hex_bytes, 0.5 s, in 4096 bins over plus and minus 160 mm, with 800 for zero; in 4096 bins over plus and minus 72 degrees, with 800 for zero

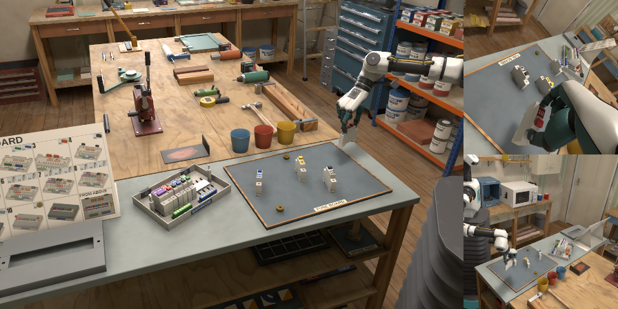R 414 650 1211, 0 100 0, -81 0 -59, 25, tips 15 18 124, 15 72 125, 7 44 64, -10 41 57, -21 41 52. Base. Camera 812, 0 53 85, 100 1 0

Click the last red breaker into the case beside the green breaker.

8327E67EA7FE7FD800E3C80080080080080080080080D7F67FF81B7F28008008008987EB838
